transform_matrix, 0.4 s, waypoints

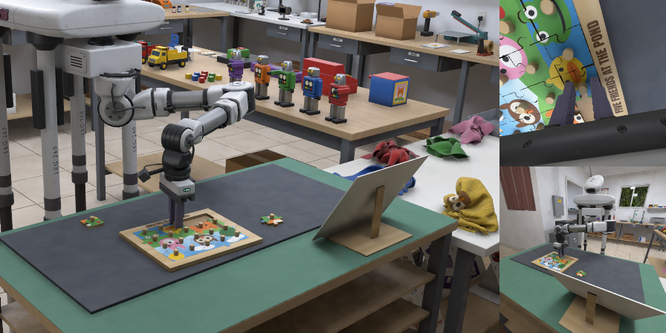R 623 -141 34, 0 0 -100, -94 33 0, 21. Base. Camera 1732 -1289 750, -57 75 -33, 78 62 5
matrix: -0.334 -0.943 -0.001 0.623 -0.943 0.334 0.002 -0.141 -0.001 0.002 -1.000 0.034; gripper: 0.021
base: 0.000 0.000 0.000

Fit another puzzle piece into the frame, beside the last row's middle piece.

matrix: -0.301 -0.954 -0.002 0.625 -0.954 0.301 0.002 -0.140 -0.001 0.002 -1.000 0.053; gripper: 0.030
